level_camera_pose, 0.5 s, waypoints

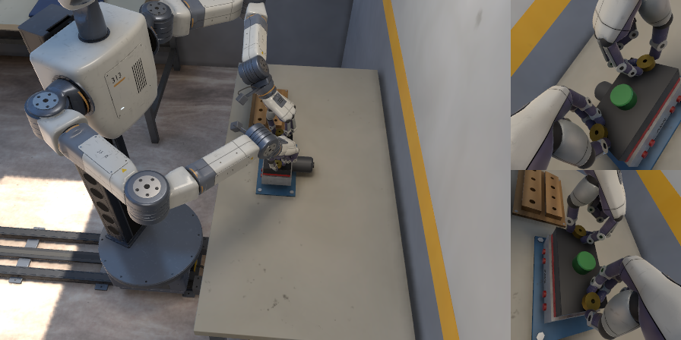R 70 1038 876, 0 100 -1, 64 0 77, 16, tips 12 32 123, 24 63 124, 6 61 123, -10 40 63, -21 40 57. L 79 1038 1009, 0 100 1, -87 -1 50, 17, tips 18 -31 124, 23 -62 125, 7 -63 124, -10 -40 60, -21 -40 55. Base. Camera 1144, 0 77 63, 100 0 0
R517759469500600499564500577016t500500500i500500500m500500500r500500500l500500500 L520760502500600501413499550017t500500500i500500500m500500500r500500500l500500500 B500500500

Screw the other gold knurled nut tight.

R518759470500600500599500511001t507518494i498492498m500495498r500500495l500501497 L520759503500600500473500596004t496493498i500502499m499501500r500499496l500499496
